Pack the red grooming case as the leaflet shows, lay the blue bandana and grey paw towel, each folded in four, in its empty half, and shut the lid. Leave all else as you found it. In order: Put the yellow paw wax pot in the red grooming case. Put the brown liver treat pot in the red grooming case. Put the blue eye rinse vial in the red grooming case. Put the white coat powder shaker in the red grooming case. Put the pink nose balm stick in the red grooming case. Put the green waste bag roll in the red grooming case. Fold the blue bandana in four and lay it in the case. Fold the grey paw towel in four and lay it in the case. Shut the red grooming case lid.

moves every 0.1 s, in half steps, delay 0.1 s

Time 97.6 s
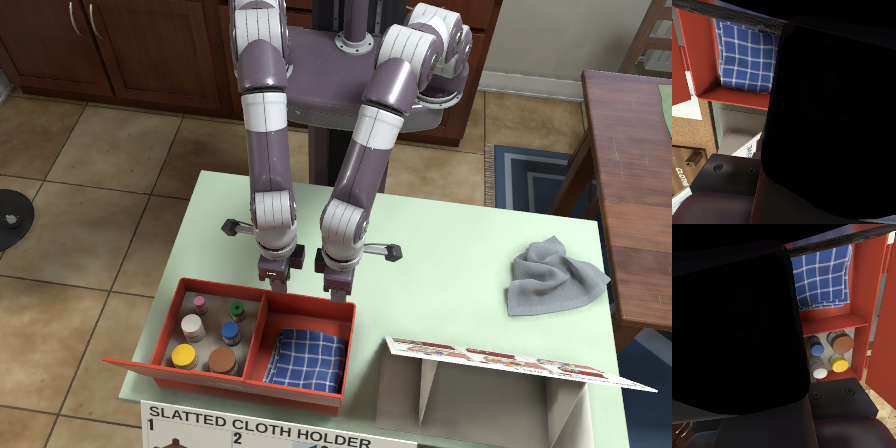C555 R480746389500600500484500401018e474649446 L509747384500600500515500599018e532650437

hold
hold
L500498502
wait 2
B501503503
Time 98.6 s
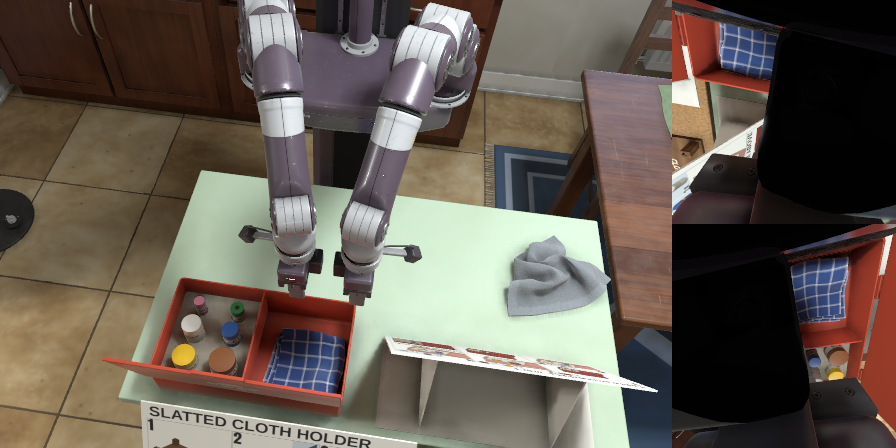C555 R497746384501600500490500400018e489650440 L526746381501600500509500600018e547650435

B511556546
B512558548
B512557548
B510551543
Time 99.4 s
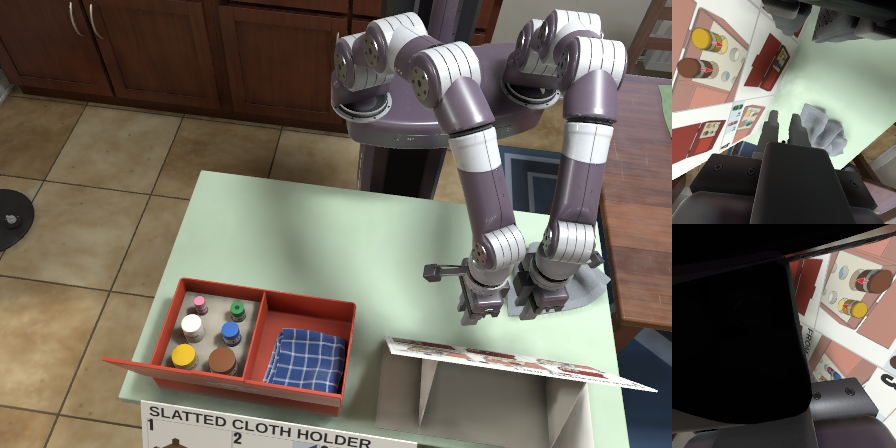C555 R570746374499600500513500401018e546649426 L599746378499600500486500599018e604650435

hold
hold
hold
hold
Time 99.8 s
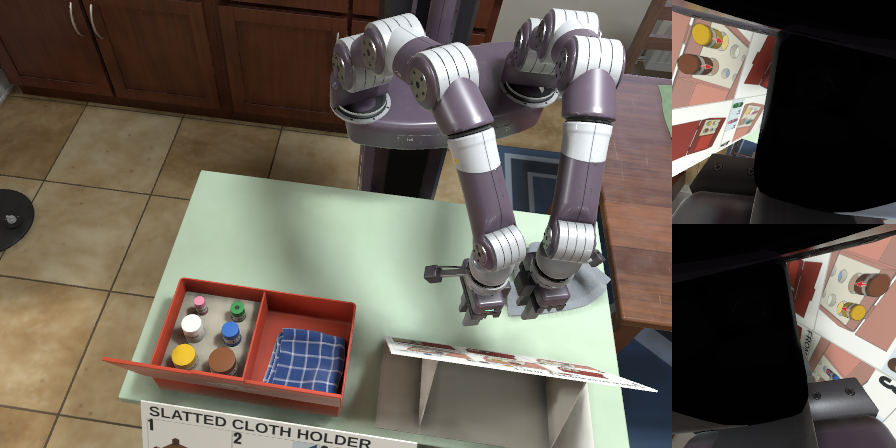C555 R568746374500600500513500401018e546649426 L597746378500600500486500599018e604650435

R504498502
hold
hold
R512504509500516500503 L513502511500484500500
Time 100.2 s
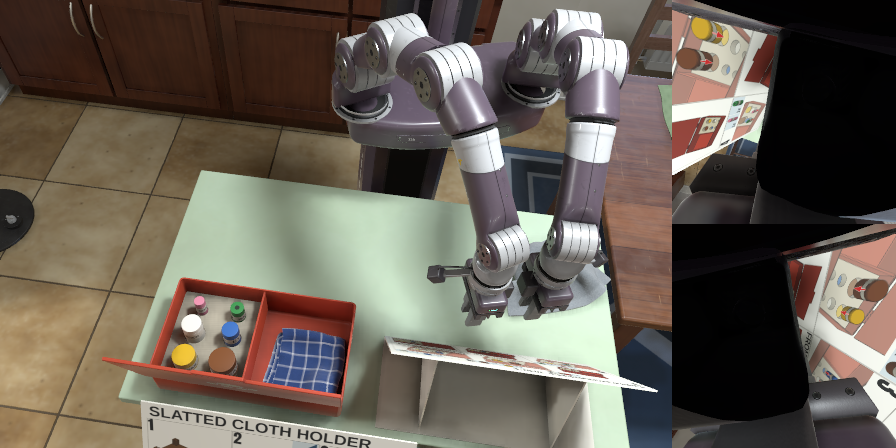C555 R569746374500600500513500401018e546649426 L598746378500600500486500599018e604650435

R529510517500534500506 L533508522500468500505
R545516526500550500500 L551512531500452500500
R555520531500560500504 L562514537500440500500
R559522531500564500500 L564516539500436500500
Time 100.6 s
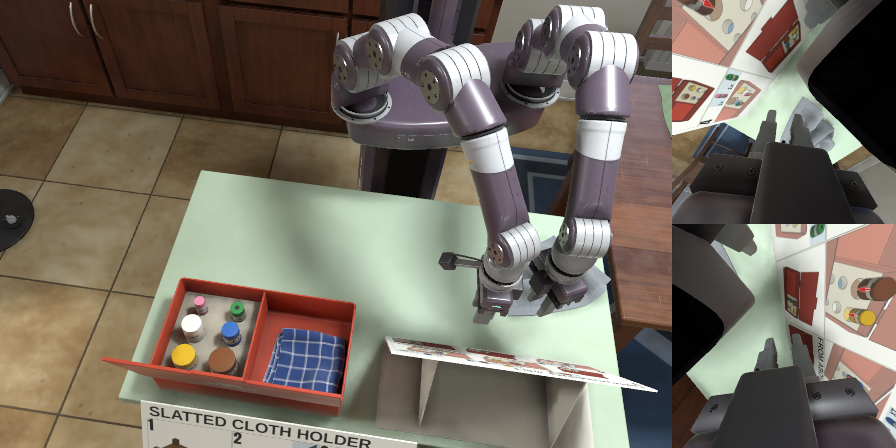C555 R578750378500600500478500402028e552651428 L608749383500600500453500588023e610647437

R558524533500566500504 L562514539500434498506
R556524533500568498500 L562514539500434498500
R556522533500568498504 L564516539500434500500
R557522531500568500500 L564516539500434500500
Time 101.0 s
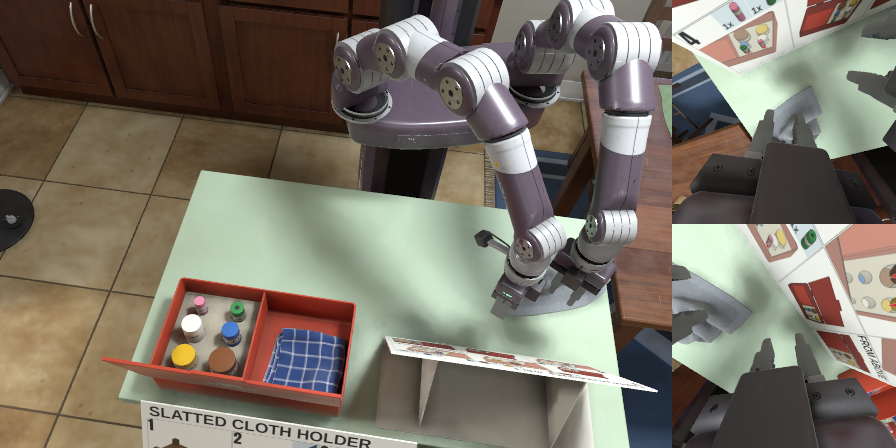C555 R591755385500600499433499426036e560655430 L622753391500600499416500554029e618645440

R557524531500568500504 L564516539502436498506
R557522531500566498500 L562516537502436498500
R555522531500566498504 L562516539500436500503
R549526528500568498500 L562514539500436498500
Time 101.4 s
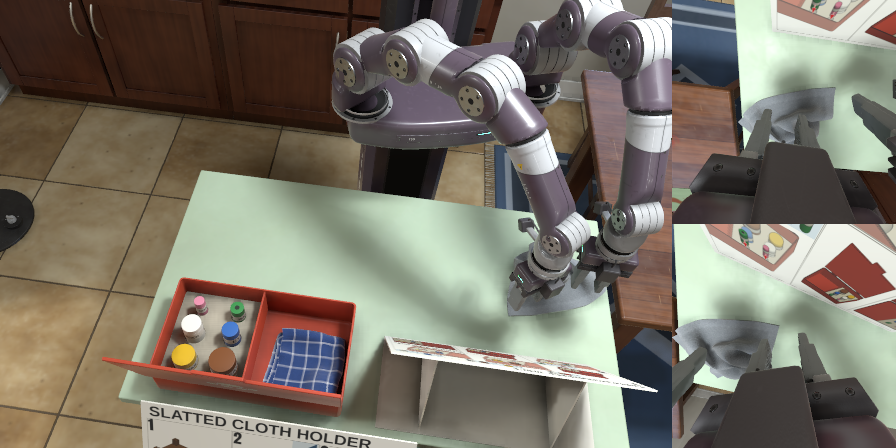C555 R604761391499600500405499468044e568661433 L637757400499600500400499507038e627645442

R543532524500562498500 L562516539500434498503
R531542518500538498500 L562516539500434498500
R515548511500514498500 L562516537500436500503
R504530506 L556520535500436500500
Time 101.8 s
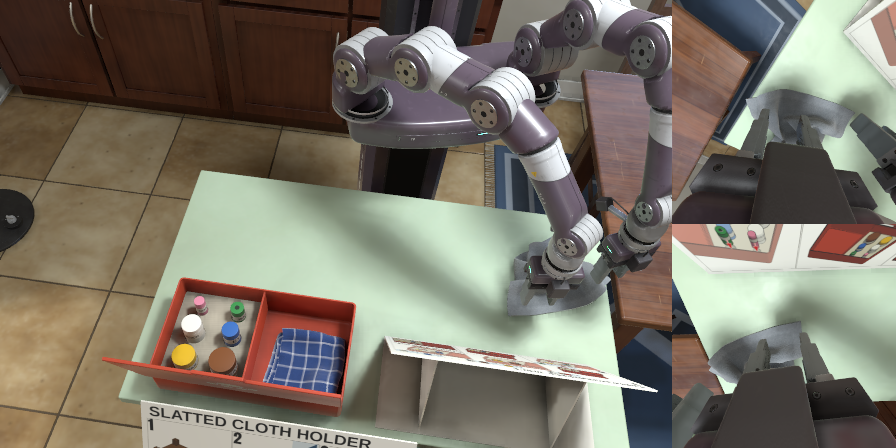C555 R612770395500600500400500499044e573670434 L651761408499600499409499458044e636646444

R500508502 L548526532502440498500
R498498502 L533538522502464498500
L517544513500488498500
L506530506
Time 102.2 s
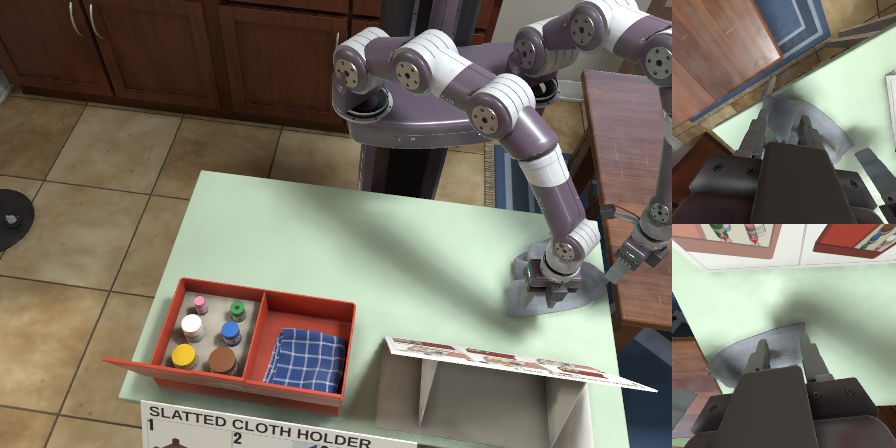C555 R612771395500600500400500498044e573671434 L660770413500600500426500433044e643652444

hold
R496498502
hold
hold
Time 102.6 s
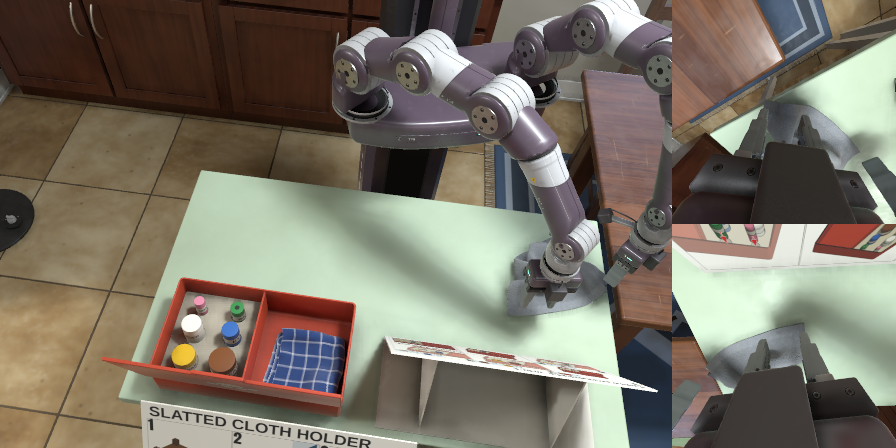C555 R612771395500600500400500498044e573671434 L660771413500600500425500433044e643653444

hold
L498498500
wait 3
R496518508500498500500 L496518506
R491540512500494500500 L493540512
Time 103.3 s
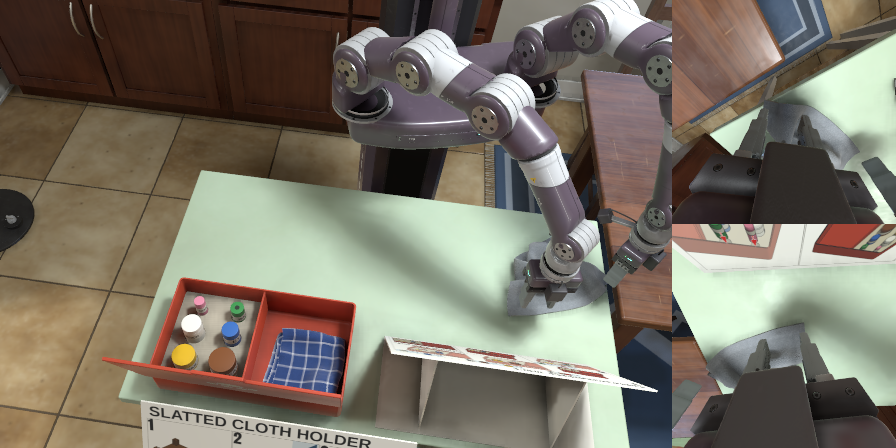C555 R612772395500600500400500498044e573672434 L660772413500600500425500433044e644654443

R489554511500492500500 L493554516500502500500
R491558512500492500500 L491562516
R494548510 L494550510
R496534506 L496534506
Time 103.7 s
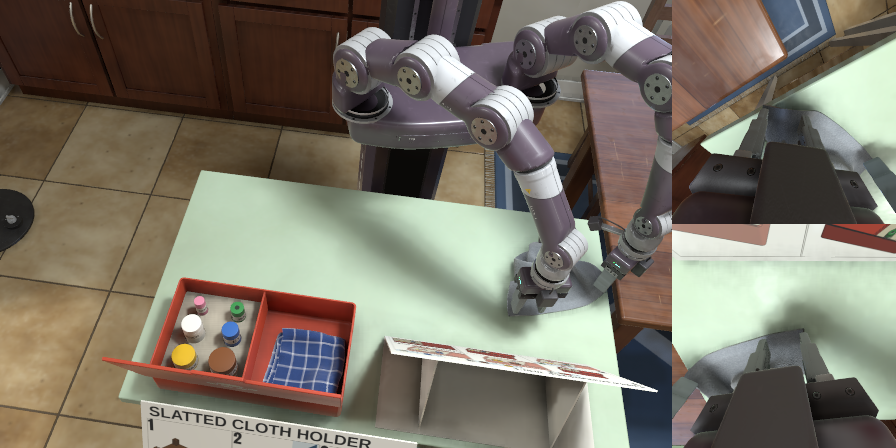C555 R610784398500600500400500493044e575680433 L658784416500600501425500434044e646664440

R496518504 L498520504
R498508502 L498510502
R498504502
hold
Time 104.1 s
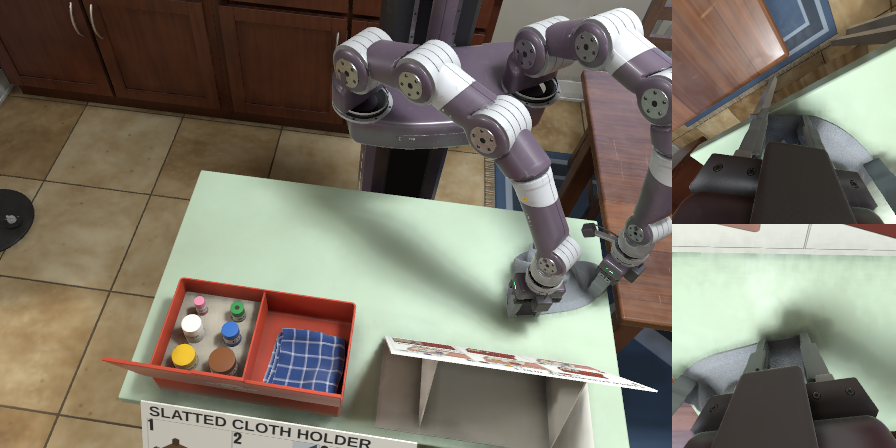C555 R610788398500600500400500493044e575682433 L658788416500600500425500434044e646666439

hold
hold
R502502502500500500490 L494502498500500500490
R508502502500500500490 L490502496500500500490
R510502503500500500490 L488502493500500500490
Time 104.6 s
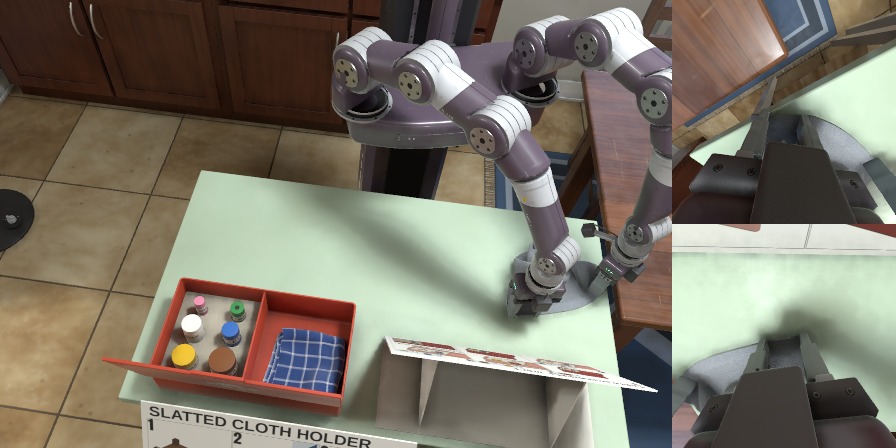C555 R611788398500600500400500493034e575683433 L658788415500600500425500434034e646666439

R510502503500500500490 L490502494500500500490
R510502503500500500490 L490502494500500500490
R510502504500500500490 L488502493
R510502503500500500491 L488502493
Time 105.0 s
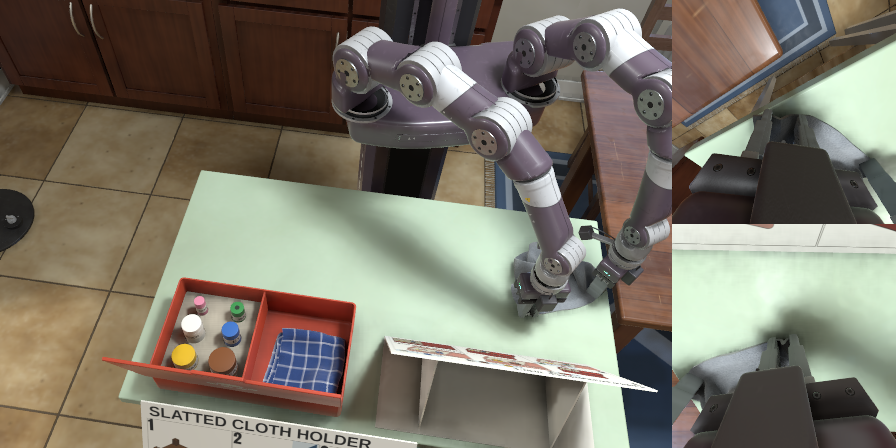C555 R613788398500600500400500493014e576684433 L656788414500600500425500434034e644667438

R510502503500500500493 L488502493
R506502502 L492502498500500500490
L496502500500500500490
R500500502 L498500502500500500493
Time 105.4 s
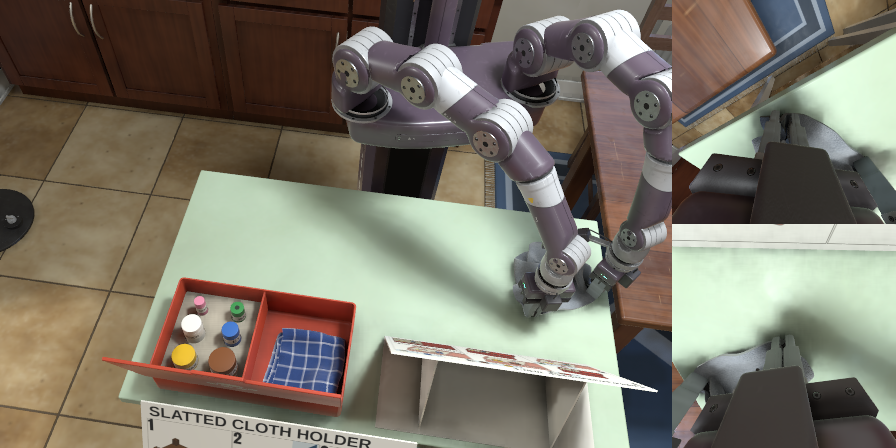C555 R615788398500600500400500493006e577685434 L655788412500600500425500434014e643667437

R500498502 L498498502500500500493
R500496502 L498496502
hold
hold
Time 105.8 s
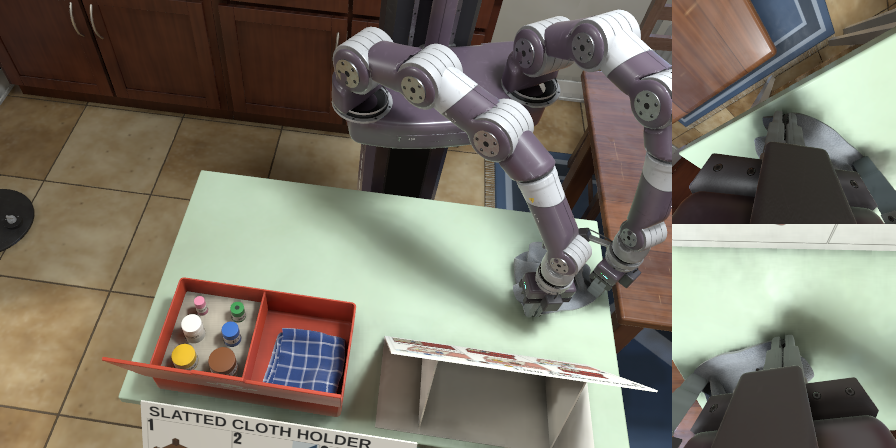C555 R615787398500600500400500493006e577685434 L655788412500600500425500434006e643666437

hold
hold
hold
R496498502
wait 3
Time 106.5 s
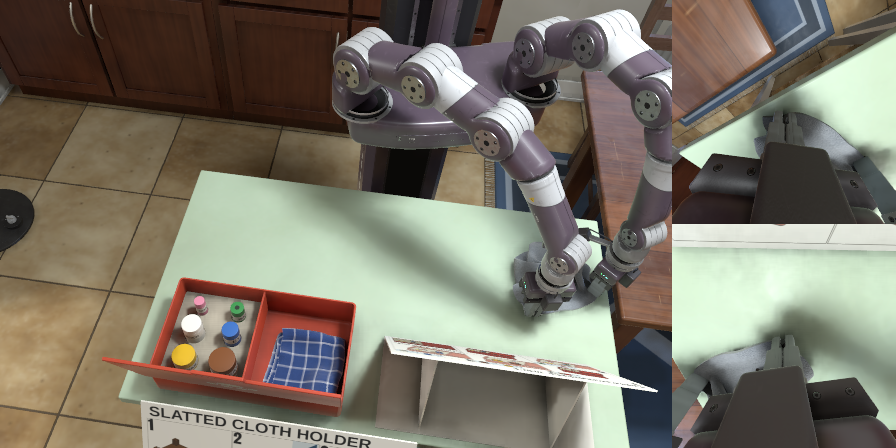C555 R615787398500600500400500493006e577684434 L655788413500600500425500434006e643666437

R496484502 L496484502
R496466502 L496466502
R496448502 L496448502498502500500
R494438502498500498500 L496436498498506500500
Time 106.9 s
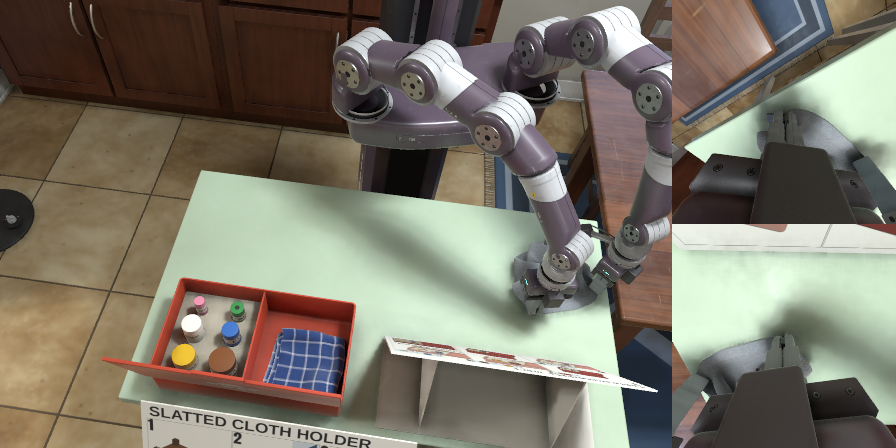C555 R615781398500600500400500493006e576678434 L654781413500600500424500435006e642660439

R488434499 L490434492498512498500
R480432499498502496500 L485432487496518498500
R470422498494502494500 L477424477494530496500
R462414496492502494500 L471416471492540496500
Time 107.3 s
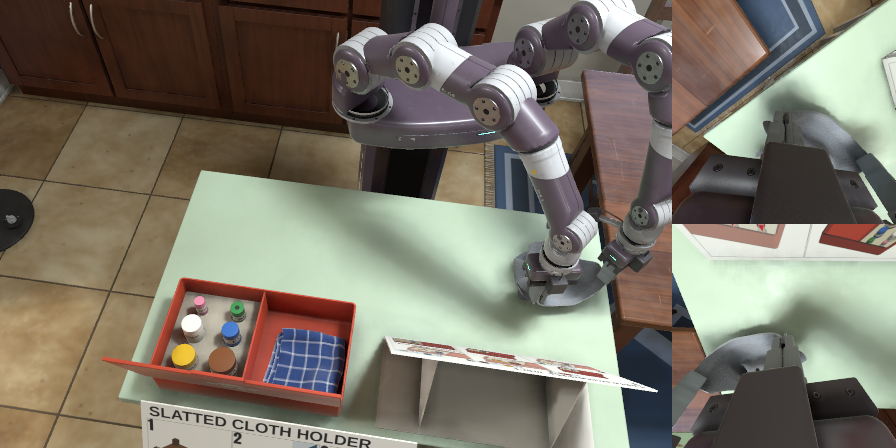C555 R611766398504600497400504493006e571663437 L651766409502600496415500447006e637648444

R458412496492504494500 L468412468490544496500
R456412496492504494500 L464412466490546494500
R454414496492506494500 L460416464490544494500
R452416494492508494500 L458418462490540494500
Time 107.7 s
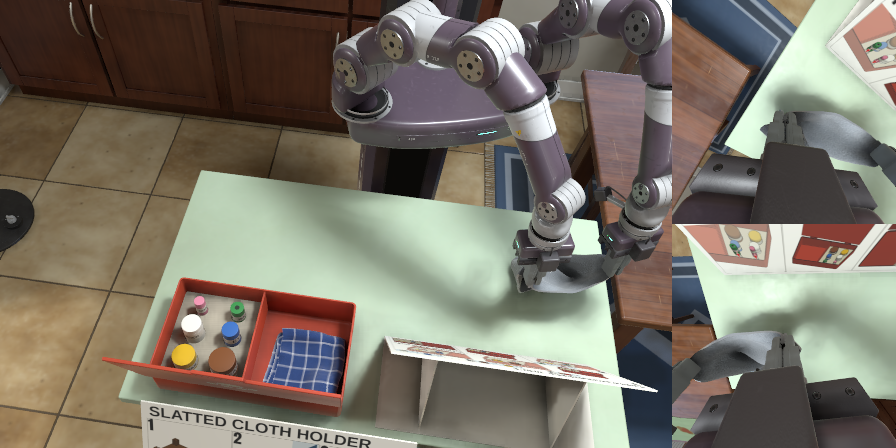C555 R601747397509599490400509496006e561645442 L644747401504599487402501478006e628636451

R452418494492510494500 L456420460490536494500
R450418491492514494500 L454422460490534496500
R448422489492516492500 L450424459488530495500
R448424489492518492500 L448424457488526495500
